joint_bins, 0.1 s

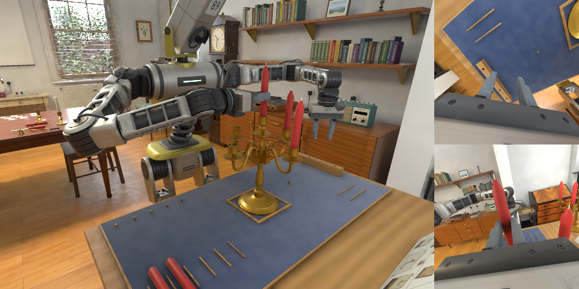R joints 67 38 -64 107 -42 32 -59, 419 58 1197, -2 100 0, 100 2 0, 19. L joints 98 71 -98 101 -88 88 -13, 425 377 1014, 0 0 -100, -66 -75 0, 43. Torso joints 464. Base. Camera 941 -453 1316, -78 52 -35, 56 83 -1

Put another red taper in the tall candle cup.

127 128 128 128 128 128 127 37 128 128 128 128 128 128 128 99 128 128 128 128
